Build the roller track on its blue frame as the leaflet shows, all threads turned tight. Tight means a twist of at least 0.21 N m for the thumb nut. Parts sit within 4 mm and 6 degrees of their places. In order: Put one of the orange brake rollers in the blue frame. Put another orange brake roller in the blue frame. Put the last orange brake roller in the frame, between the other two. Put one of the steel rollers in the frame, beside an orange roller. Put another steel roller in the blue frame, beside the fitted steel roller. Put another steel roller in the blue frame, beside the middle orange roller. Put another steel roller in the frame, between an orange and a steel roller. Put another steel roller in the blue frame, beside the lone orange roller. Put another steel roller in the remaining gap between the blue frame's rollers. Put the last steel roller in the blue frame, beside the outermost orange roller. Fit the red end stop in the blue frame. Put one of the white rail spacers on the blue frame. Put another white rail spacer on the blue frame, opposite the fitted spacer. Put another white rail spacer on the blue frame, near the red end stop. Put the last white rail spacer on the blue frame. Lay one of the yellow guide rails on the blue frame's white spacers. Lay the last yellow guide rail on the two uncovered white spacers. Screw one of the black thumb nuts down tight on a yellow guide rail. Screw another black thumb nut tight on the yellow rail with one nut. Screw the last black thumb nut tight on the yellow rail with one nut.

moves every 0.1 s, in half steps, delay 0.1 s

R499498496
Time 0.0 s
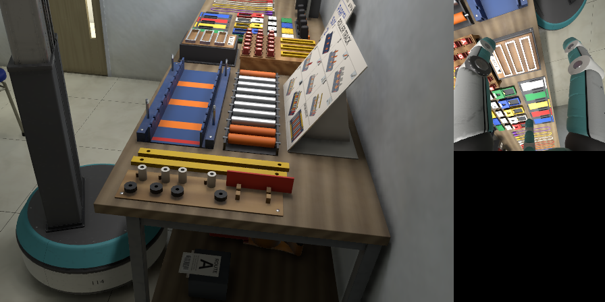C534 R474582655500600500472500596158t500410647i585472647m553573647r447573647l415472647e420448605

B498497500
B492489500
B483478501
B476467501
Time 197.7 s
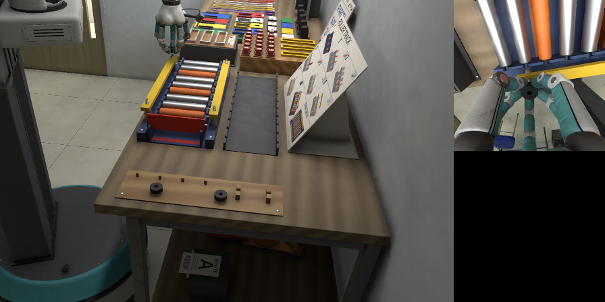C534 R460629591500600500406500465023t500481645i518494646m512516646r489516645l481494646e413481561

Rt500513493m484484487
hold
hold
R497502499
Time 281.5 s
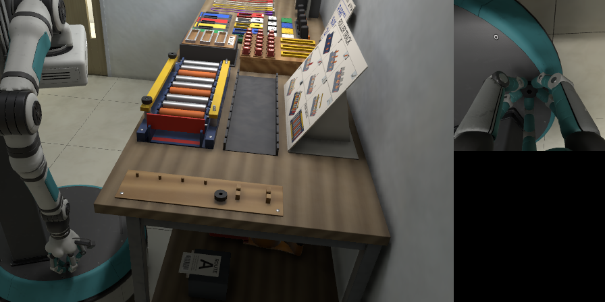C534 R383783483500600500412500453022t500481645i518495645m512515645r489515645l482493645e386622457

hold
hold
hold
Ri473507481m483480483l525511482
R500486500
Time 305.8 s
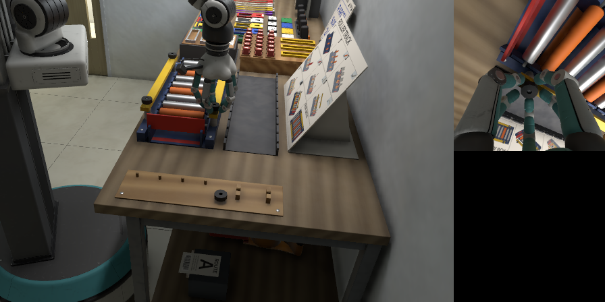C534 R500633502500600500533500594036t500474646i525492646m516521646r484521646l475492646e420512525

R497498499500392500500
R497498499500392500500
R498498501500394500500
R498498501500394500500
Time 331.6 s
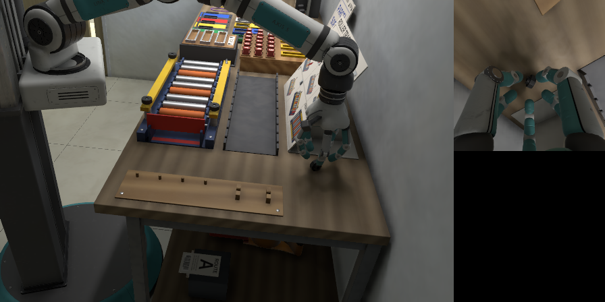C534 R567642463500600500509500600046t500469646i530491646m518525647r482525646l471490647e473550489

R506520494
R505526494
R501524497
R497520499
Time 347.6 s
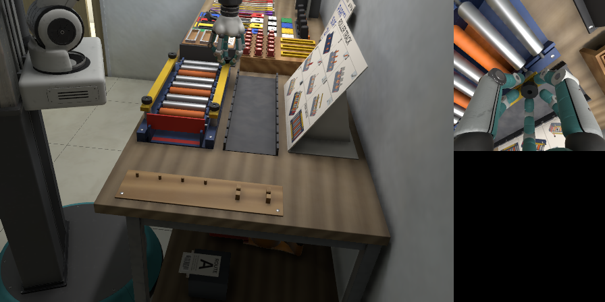C534 R508633586500600500600500501038t500473647i525491646m516522647r484521647l474492647e437514539

R497498497500392500500
R499498496500392500500
R499498498500392500500
R499498498500392500500
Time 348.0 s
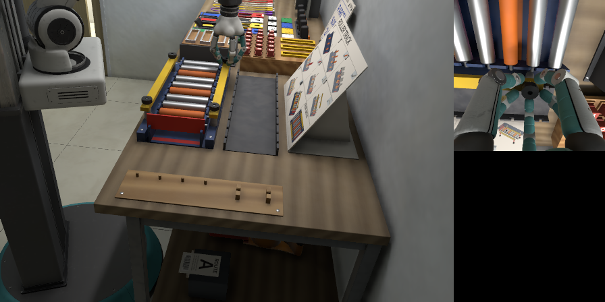C534 R507633586500600500576500565038t500473647i525491646m516522647r484521647l474492647e437514538

R499498498499392498500
R499498498499394498500
R497498499500394500500
R497498497500392500500
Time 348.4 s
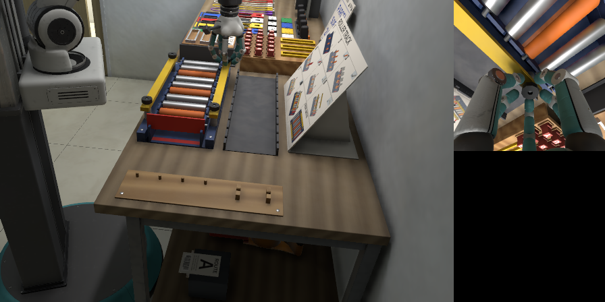C534 R508634586501600500507500600038t500473647i525491646m516522647r484521647l474492647e437514538

R499498496500392500500
R499496498500392500500
R499498498500392500500
R499498498499392498500
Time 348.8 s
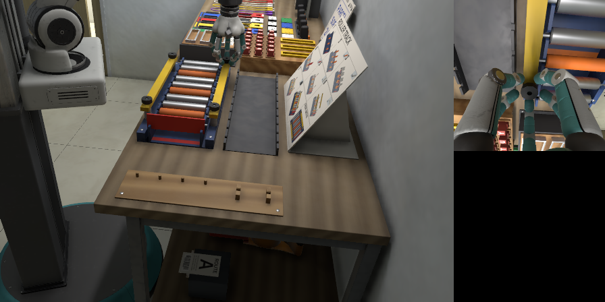C534 R508633586500600501427500568038t500473647i525491646m516522647r484521647l474492647e437514538

R499498496499392498500
R497498499500394500500
R497498499500394500500
R499498498500400500500
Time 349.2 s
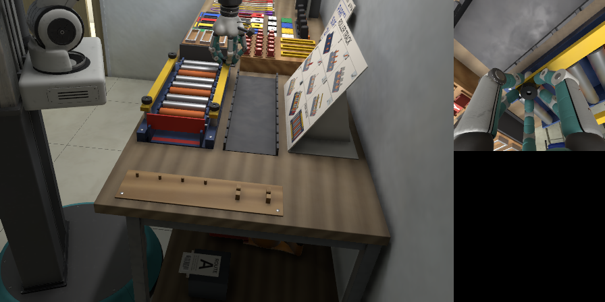C534 R507633586500600500400500506038t500473647i525491646m516522647r484521647l474492647e437514538

R499498496500436500500
R499498496500476500500
hold
hold
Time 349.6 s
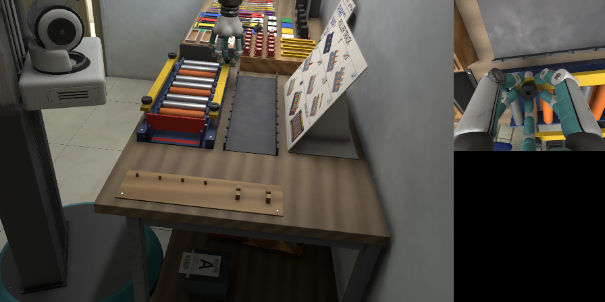C534 R507634586500600500409500459038t500473647i525491646m516522647r484521647l474492647e437514538

Rt500502500i499501500m499499500r501499500l502500500
Rt500505500i496502500m497496500r503496500l505501500
Rt500505500l505502500
Rt500505500i496501500m497496500r503496500l505502500
Rt500504500i496501500m497496500r503496500l502501500
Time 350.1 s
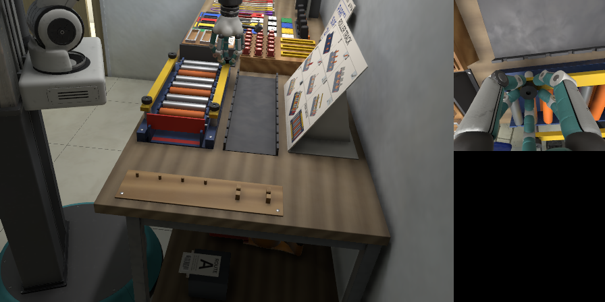C534 R507633586500600500409500459028t500478647i522493646m513518647r487518647l478493647e437514538

Rt500503498i497501498m498497498r503497498l505502497
Rt500508495i490503494m494491494r507491493l513504493
Rt500512493i485505491m491487491r510486490l518506490
R499496498500506500500
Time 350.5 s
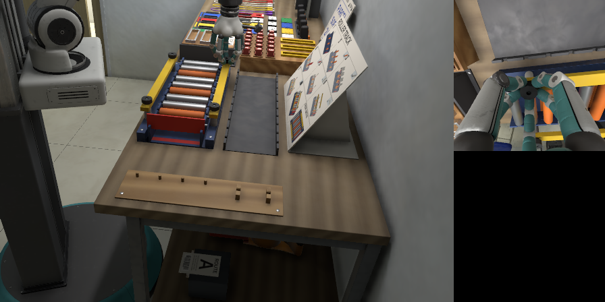C534 R507634586500600500409500459023t500480646i519494645m512515645r488516646l480493646e437514538

R499496498500544500500t500513493i484505491m489486490r511484489l520506488
R499496496500584500500i485504492m489487491r510485490l519506489
R499496496501604497500
R499494496499608498500t500514492i482505490m487485489r512483488l522506487
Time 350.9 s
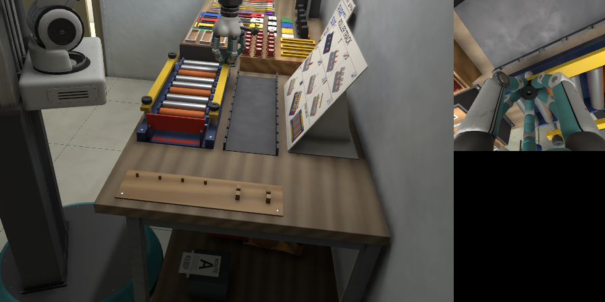C534 R507634586500600500400500499023t500481646i518494644m512515645r489516645l480494646e437514539

R499494498500608500500t500516491i480506488m486483487r513480486l524507485
R499496498500608500500t500518490i478506486m484481485r515478484l527507483
R499494496502608499500l526507483
R499494496502608499500t500517490m484482485r514479484
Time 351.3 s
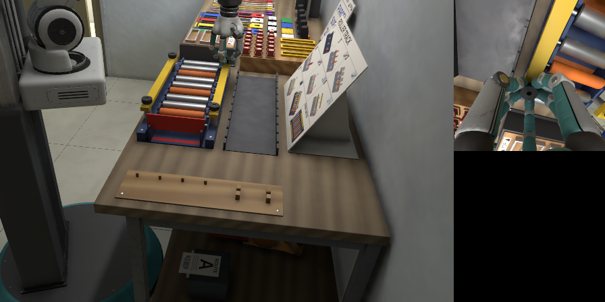C534 R507634586501600500436500577022t500481645i518495645m512515645r489516646l481494646e437514538

R501494496500608500500l525507484
R501494496500608500500t500516490i479505487
R499494496500608500500t500516491m485483486r513479485l524507485
R501494496502608499500
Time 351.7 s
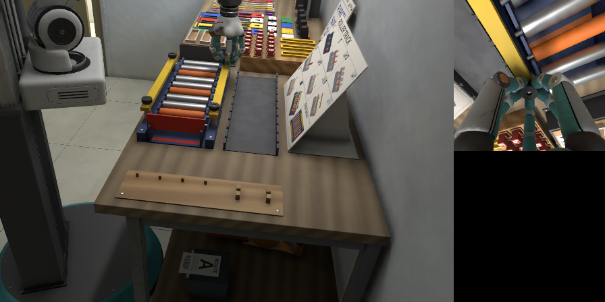C534 R507634586501600500500500600022t500481645i518495645m512515645r489516646l481494646e437514539

R501494496502606499500
R501494496500608500500
R501494496500608500500t500515491i480504488m484484486r513480485l523506485
R501494496500608500500
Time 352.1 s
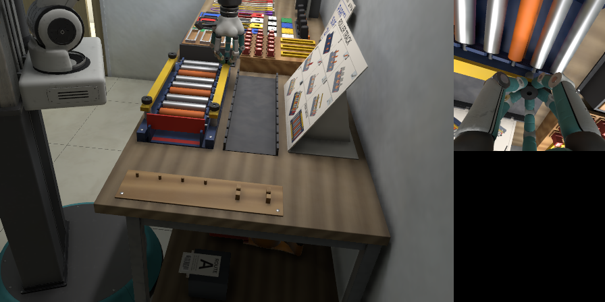C534 R507634586501600500572500570022t500481645i518495645m512515645r489516646l481494646e437514539

R501494496502608499500m484484487r512480486l523506486
R501494496502608499500
R499494496500608500500
R499494496500608500500
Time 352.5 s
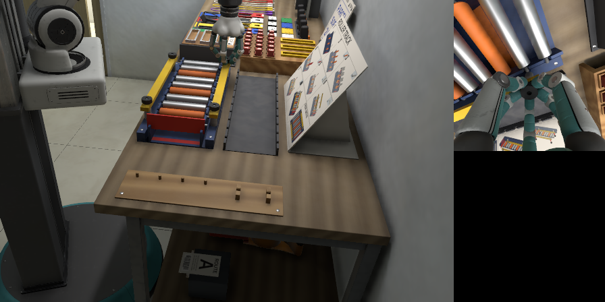C534 R507634586500600500599500488022t500481646i518495645m512515645r489516645l481494646e437514539

R499494496500608500500
R498494494502608499500
R498494494502608499500
R499494496500608500500
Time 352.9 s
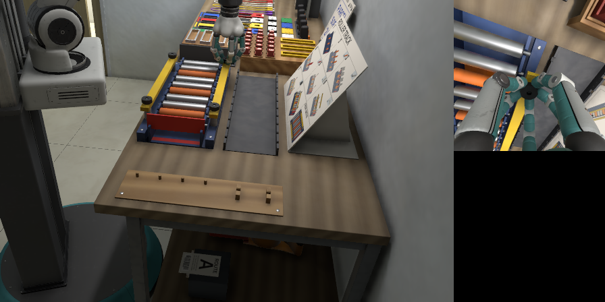C534 R508634586500600500561500421022t500481646i518494645m512515645r489515645l481493646e437514538

R499494496500608500500
R499494496500608500500
R499494496500608500500
R499494496500608500500
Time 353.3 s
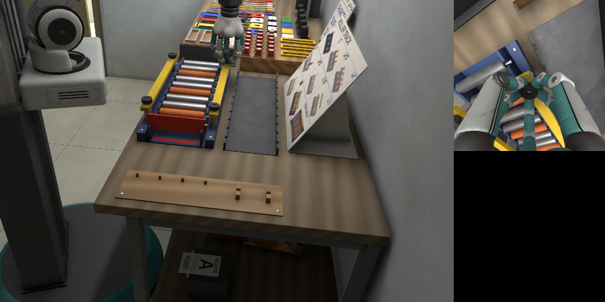C534 R508634586500600500496500400022t500481646i518494645m511515645r489515645l481493646e437514539

R499494496500608500500t500517490m484486487l524507485
R499494496500600500500
R499494496500564500500
hold
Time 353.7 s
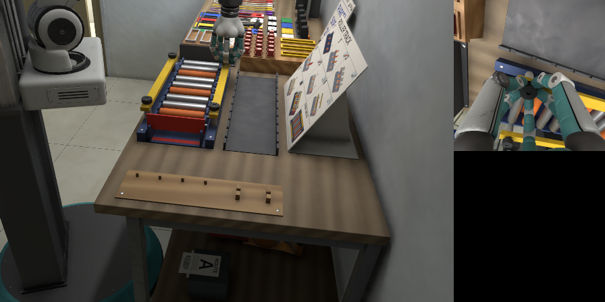C534 R507634586500600500430500428022t500481646i518494645m511515645r488515645l480493646e437514538

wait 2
Rt500509496i489502495m492492495r507490494l513504494
Rt500499500i499500500m500499500r500499500l501500500
Ri501500500m500501500r500501500l499500500
Rm500501499r500500499
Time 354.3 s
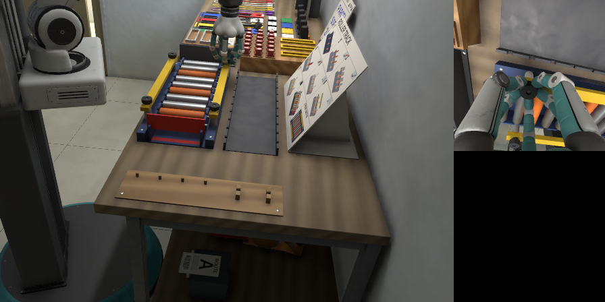C534 R507634586500600500427500432025t500479646i519494645m511516646r487516646l479493647e437514538

R499496498t500500499i501500499m500501499r500500499l500500499
Rt500500499r500500499l500500499
Rt500497500i503499500m502503500r499502500l498499499
Rt500497500m502502500
Rt500498500i501499500r499502500
Rt500499500i501499501m501502501r499502500l499500500
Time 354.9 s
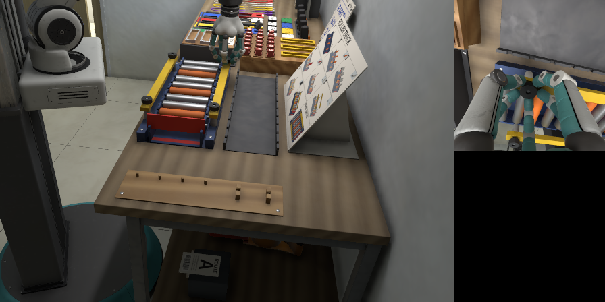C534 R508633586500600500427500431030t500476646i522494645m513518645r486518646l476492646e437514538

R497498499499476498500t500499500i502499501m502502501r499502500
R497498499499434498500
R497498499500404500500t500499501i502499501m501502501r499502501
R499498498500394500500t500499501m501501501l499500501
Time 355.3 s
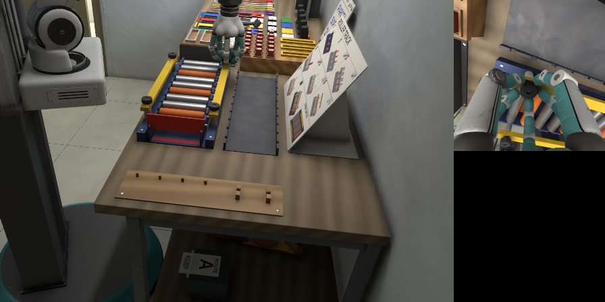C534 R507633586501600500452500412035t500475646i524492646m515520646r485520646l476492646e437514539

R499498496500394500500
R499498496500394500500i501500500
R499498498500392500500
R499498498500392500500
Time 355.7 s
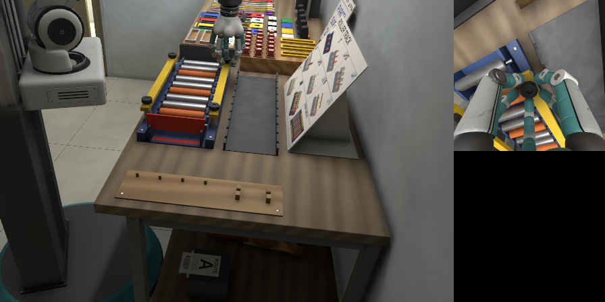C534 R507634586501600500518500402037t500474647i525492646m516521647r484521647l475492647e437514538

R499498498500392500500
R499496498500392500500
R499496498500392500500
R497498497500392500500
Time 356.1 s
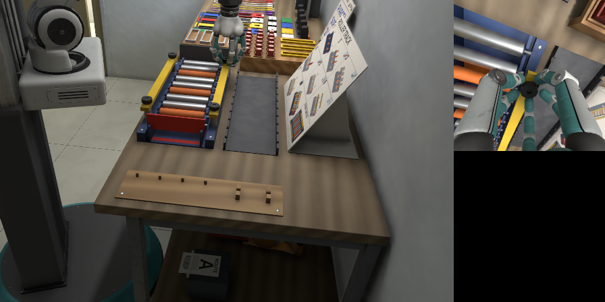C534 R508633586501600500588500453037t500474647i525492646m516521647r484521647l475492647e437514538

R497498497500394500500
R499498498498394501500
R499498498498392501500
R499498498500392500500
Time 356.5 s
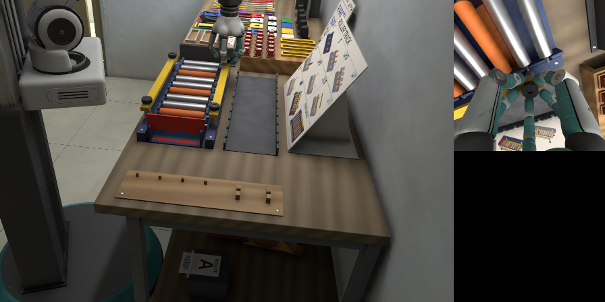C534 R507633586500600500598500520037t500474647i525492646m516521647r484521647l475492647e437514538

R499498498500392500500
R499498498500392500500
R497498499500392500500
R497498497500394500500
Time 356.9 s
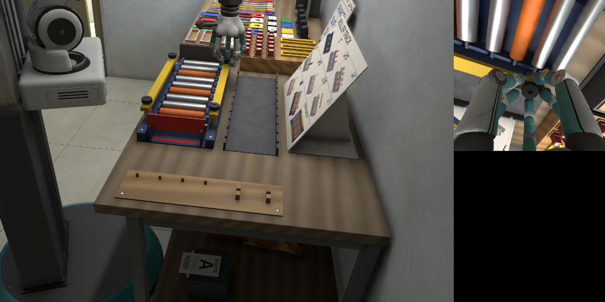C534 R508633586500600500546500589037t500474647i525492646m516521647r484521647l475492647e437514539

R499498496500394500500
R499498498500392500500
R499498498500392500500
R499498498499392498500
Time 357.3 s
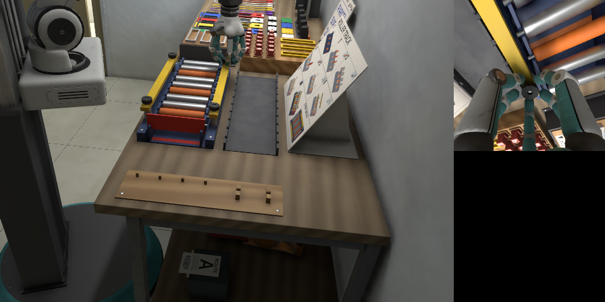C534 R508633586500600500479500598037t500474647i525492646m516521647r484521647l475492647e437514538

R499498498499392498500
R497498499500392500500
R497498497500392500500
R499498496500392500500
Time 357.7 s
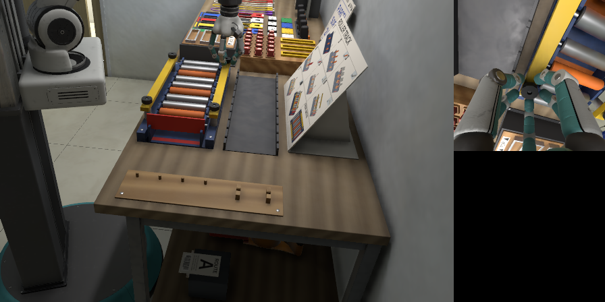C534 R507634586501600500410501544037t500474647i525492646m516521647r484521647l475492647e437514538

R499496498500394500500
R499498498500394500500
R499498498500416500500
R499498496500458500500
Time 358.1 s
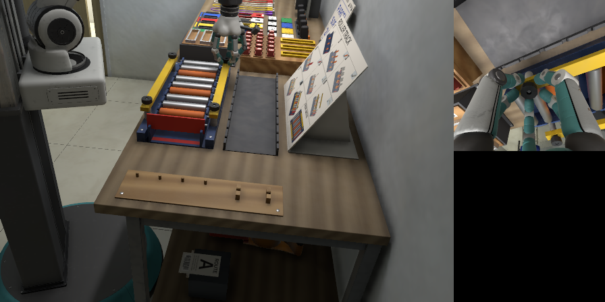C534 R508633586500600500403501477037t500474647i525492646m516521647r484521647l475492647e437514538

hold
hold
hold
Rt500504500i497501501m498497500r503497500l504502500
Rt500506500i496501501m497496500r504496500l506502500
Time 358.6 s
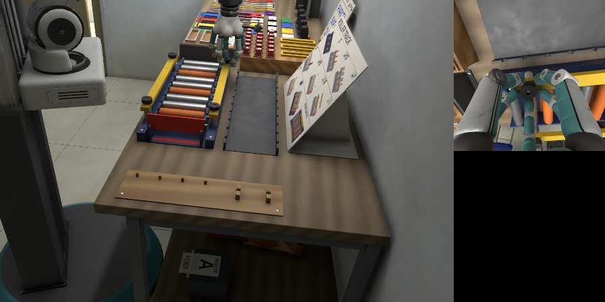C534 R508633586500600500409500460036t500474647i525492647m515521647r485521647l475492647e437514538

Ri495501500m497496500r504496500
Rt500501499i498501499m499499499r501498499l502501499
R497498499t500508496i489504494m493491494r506490494l512504494
Rt500514492i481506489m489485489r511484489l519506488
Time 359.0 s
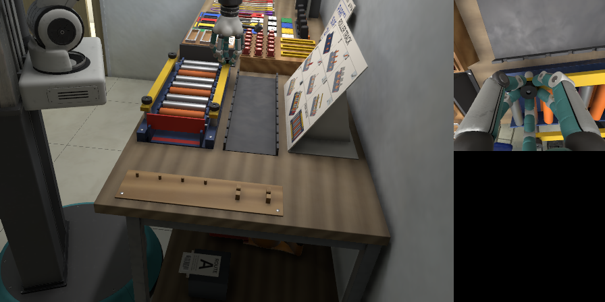C534 R508634586500600500408500460026t500479646i519494646m512517646r488517646l480493647e437514538

R499498498500522500500t500517491i479507487m487482487r513481487l523507486
R499496498500564500500t500513493i485505491m490486491r510485490l518506489
R499496498502596499500r509484490
R499496498502606499500t500513493i484506490m489486490r509483489l520505489
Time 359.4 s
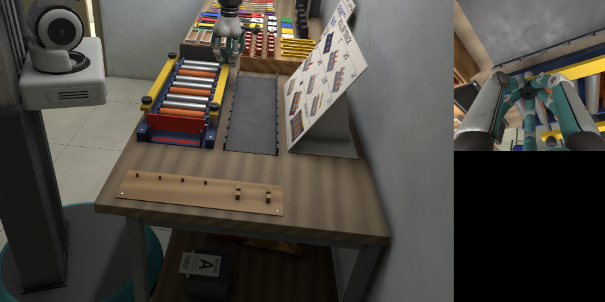C534 R507634586500600500401500489023t500480646i517494645m512515645r490517646l481495646e437514539

R499494498500608500500t500515492i481507488m487483488r510480487l522505487
R499496498500608500500t500517490i479508486m485481486r512478485l525506485
R499496498500608500500t500518490i478509485m485481485r512477484l526506484
R499494498502608499500
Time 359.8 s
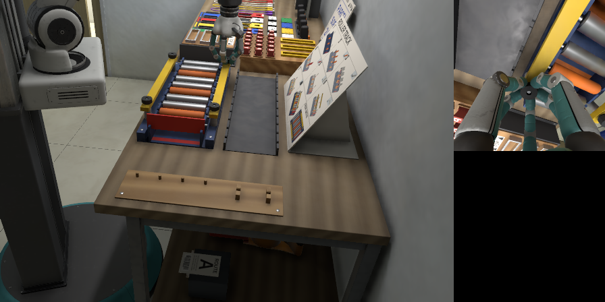C534 R507634586501600500422500563023t500481646i517494645m512515645r490517645l481495646e437514539

R501494497502608499500t500517490i479509486l525505484
R501494497500608500500r511477485
R501494497500608500500
R501494497500608500500
